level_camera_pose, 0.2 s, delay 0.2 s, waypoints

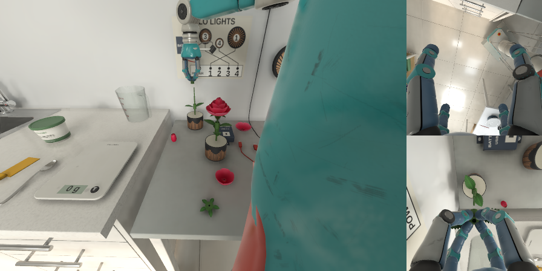R -49 128 637, 0 100 0, -73 0 -69, 10, tips 0 -12 123, 11 0 123, 0 11 123, -12 0 123. L -398 -140 -102, 0 100 0, 51 0 86, 126, tips 0 73 123, 73 0 123, 0 -73 123, -73 0 123. Base. Head -59 34. Camera 1226, 0 57 83, 100 0 0
R488532409500600500427500431010t500500500i500500500m500500500r500500500 L400465224500600500551500586126t500500500i500500500m500500500r500500500 B500500500 E500500

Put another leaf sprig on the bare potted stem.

R489533409501600500430500428000t500508496i488500494m500487492r512500493 L400465225 B501500500
